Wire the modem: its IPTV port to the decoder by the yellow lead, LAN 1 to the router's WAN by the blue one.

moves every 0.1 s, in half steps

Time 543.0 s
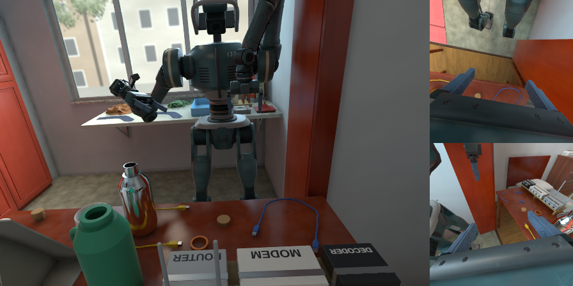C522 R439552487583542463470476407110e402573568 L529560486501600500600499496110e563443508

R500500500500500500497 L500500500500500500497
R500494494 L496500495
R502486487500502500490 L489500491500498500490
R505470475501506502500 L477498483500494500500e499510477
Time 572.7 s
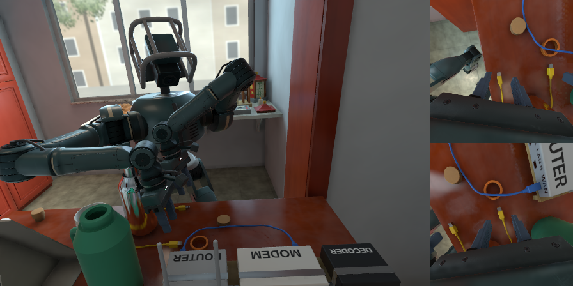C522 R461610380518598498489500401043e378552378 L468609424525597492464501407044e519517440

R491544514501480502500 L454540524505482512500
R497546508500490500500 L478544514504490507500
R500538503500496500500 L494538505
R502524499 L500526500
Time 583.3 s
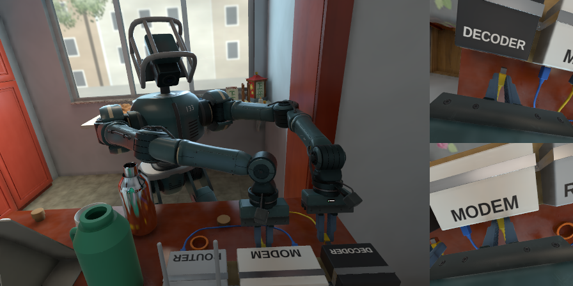C522 R522614357500599484400500503014e455554395 L565614367500598479400500502014e561554453

R501502470
R501502467
R500502497500500500500
R500502497496500498500
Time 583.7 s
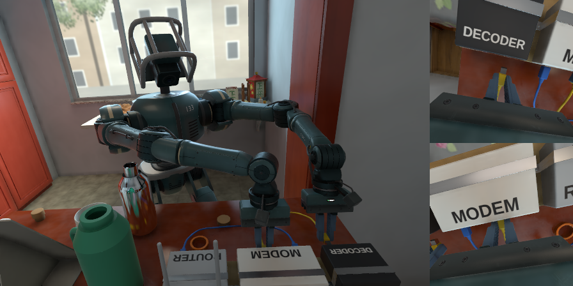C522 R522614357499599485400499503014e456555396 L565614367500598479400500502014e561554453

hold
hold
hold
hold
R501502502499500498500
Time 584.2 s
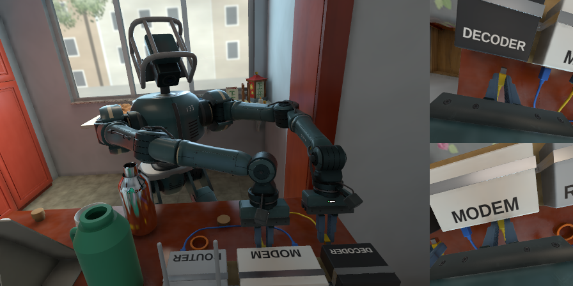C522 R522614357499599484400500503014e454554395 L565614366500598479400500502014e561554453

R501502504
R500502506499500498500
hold
hold
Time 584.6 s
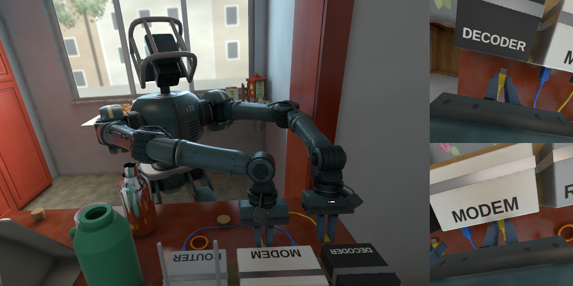C522 R522614357500598482400501503014e453553394 L565614366500598479400500502014e561554453

hold
L500498500
L499496498
L498496494500498500500
L496494493
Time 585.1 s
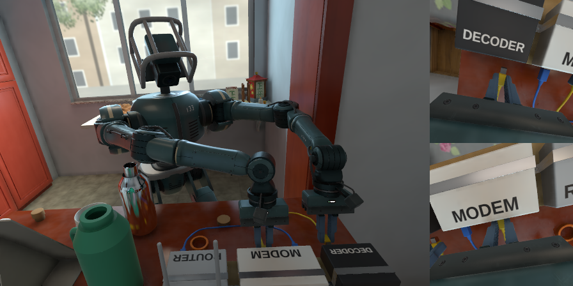C522 R522614357501598482400501503014e453553394 L565614366500598479400500502014e561554452

L498496491500498500500
L499496490
L498500489
L498500489
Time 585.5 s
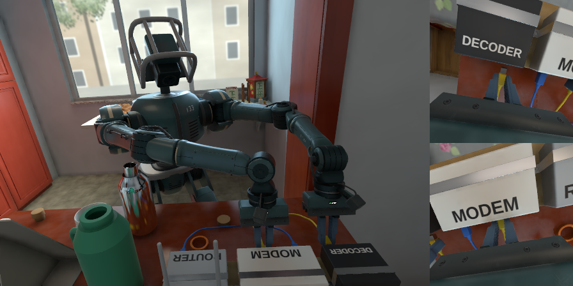C522 R522614357501598482400501503014e453553394 L564613363500598479400500501014e559554450

L501500489
L501500489
L499500487
L501500489
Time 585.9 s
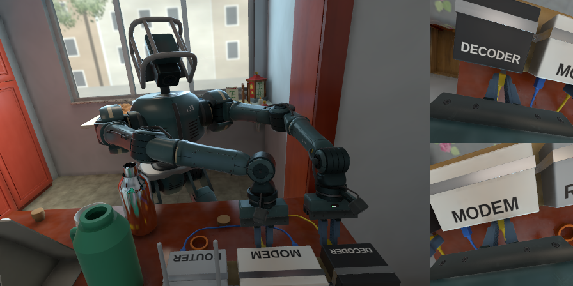C522 R522614357501598482400501503014e453553394 L564613361500598479400500501014e556555447

L501498489
L499498487
L498498486
L500500484
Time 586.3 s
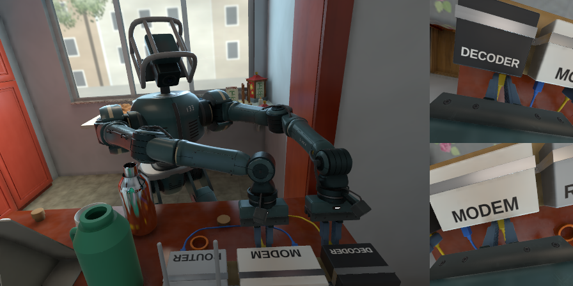C522 R522614357501598482400501503014e453553394 L564613359500598480400500501014e553556445

L498500483
R501502507 L499500480
L499500480
L499500477
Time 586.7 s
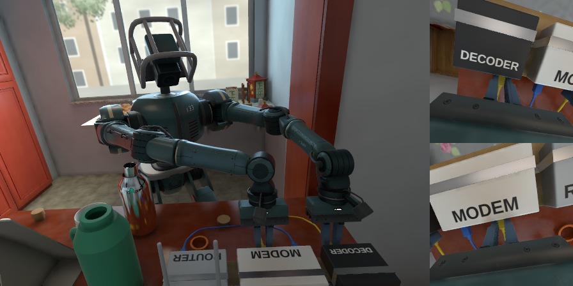C522 R522614357501598481400501503014e453553394 L564613358500598481400500501014e550557442

R502502499500500500500 L502502499500500500500
L499500498496500498500
hold
hold
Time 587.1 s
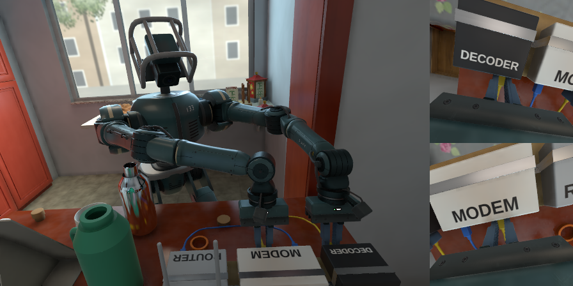C522 R522614357500598482400501503014e453553394 L564613358500598481400501501014e552556443

hold
hold
L497500500497500500500
L497500505
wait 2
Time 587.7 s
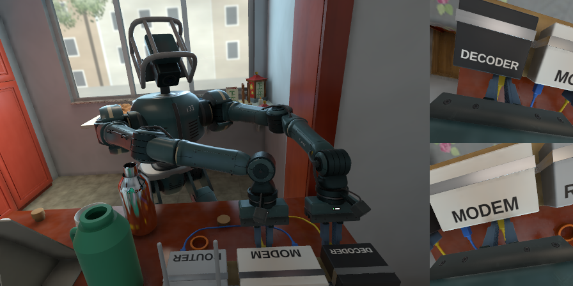C522 R522614357500598482400501503014e453553394 L564613358501598478400501500014e554556445

L497498505501502502500
hold
hold
R499502496500500500513 L498498504501500502513
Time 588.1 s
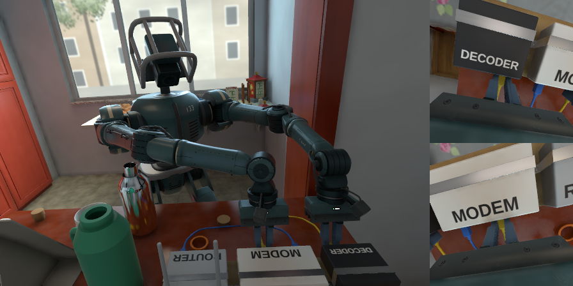C522 R522614357500598482400501503014e453553394 L564613358501598478400501501014e554556445

L497498503
R500502497
L500500500
hold
R500498500 L501500502
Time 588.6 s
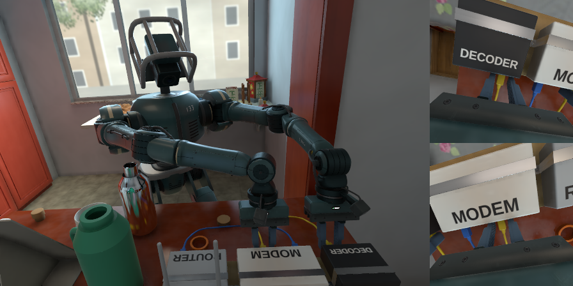C522 R522615356500598482400501503027e453554394 L564613359500598479400501501027e554556445

R500492503 L501492504
R499482508 L502480509
R500462516497500500500 L499460511
R500444521494500500500 L499442511498500501500
